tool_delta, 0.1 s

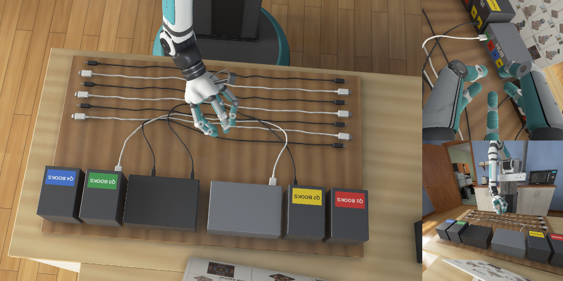R 30 1244 452, 43 58 -69, -90 24 -36, 38, tips 0 -27 147, 26 -8 147, 16 22 146, -16 22 147, -26 -9 146. Base. Camera 1412, 0 95 31, 100 0 0

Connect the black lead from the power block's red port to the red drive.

R501459518514492489501t500500500i500500500m500500500r500500500l500500500 B500500500
